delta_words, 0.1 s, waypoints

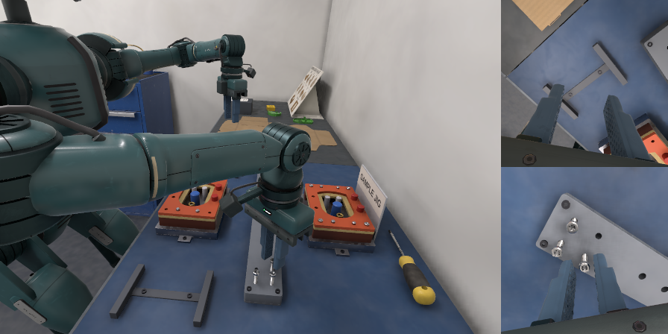R 54 344 352, 0 100 0, -65 0 76, 20. L -53 225 841, 0 100 0, 54 0 -84, 42. Base. Camera 1202, 2 43 90, 100 -4 0

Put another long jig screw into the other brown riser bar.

R right 0 close 20 L right 1 up 1 near 1 tipaway 0 B500500500
